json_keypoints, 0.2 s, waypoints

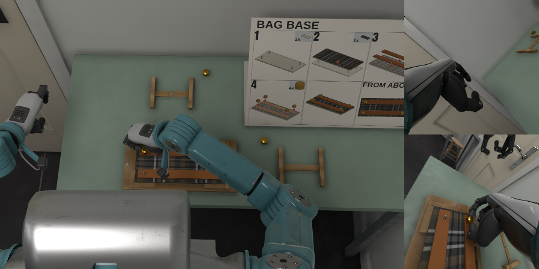R 448 38 21, 0 0 -100, 49 87 0, 2, tips 10 35 106, 24 59 109, 7 45 69. L 504 274 118, 41 -7 -91, -89 16 -42, 19, tips 17 -23 106, 17 -70 108, 6 -43 74. Base. Camera -52 -124 1310, 39 2 -92, 3 -100 -1
{"right": {"points": [447.9, 37.8, 140.6, 442.4, 28.7, 20.6, 453.2, 47.5, 20.7], "thumb": [10.4, 35.2, 106.0], "index": [23.9, 58.7, 108.8], "middle": [6.6, 45.1, 69.3]}, "left": {"points": [454.4, 282.3, 227.4, 486.6, 277.2, 110.3, 521.3, 271.1, 126.5], "thumb": [17.2, -23.1, 106.4], "index": [17.0, -70.3, 107.8], "middle": [6.4, -43.3, 74.2]}, "base": [0.0, 0.0, 0.000]}

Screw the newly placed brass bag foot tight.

{"right": {"points": [447.1, 37.3, 139.8, 441.9, 28.9, 19.8, 451.8, 46.3, 19.9], "thumb": [19.0, 40.5, 102.3], "index": [20.8, 51.4, 104.0], "middle": [6.6, 45.0, 68.6]}, "left": {"points": [454.4, 282.0, 227.8, 486.6, 276.8, 110.7, 521.3, 270.8, 126.9], "thumb": [16.8, -23.0, 106.8], "index": [16.8, -70.2, 107.1], "middle": [6.4, -43.4, 74.2]}, "base": [-0.2, -0.2, 0.000]}
